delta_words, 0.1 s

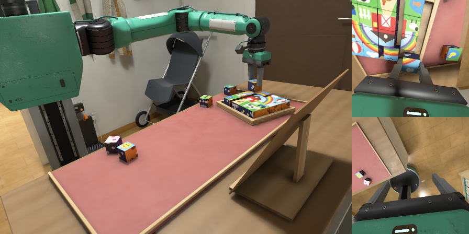R -500 55 373, 0 100 0, -89 0 -46, 110. L 291 295 938, 0 100 2, -39 -2 92, 39. Base. Camera 385, -4 41 91, 99 11 0

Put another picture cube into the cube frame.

R right 0 tipaway 0 L left 5 down 17 near 3 close 4 B500500500
